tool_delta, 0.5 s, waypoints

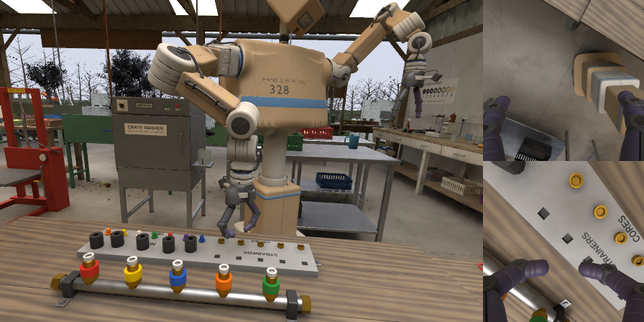R 7 339 587, -1 100 0, 76 1 65, 31, tips 0 -24 130, 0 24 130. L 603 14 903, 0 100 0, -90 0 -44, 126, tips 0 75 146, 0 -74 147. Base. Camera 1275, 1 23 97, 100 -4 0

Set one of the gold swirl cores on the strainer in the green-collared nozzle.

R435668545500500500501t500499500i500500500 L500498501500500500500 B500500500
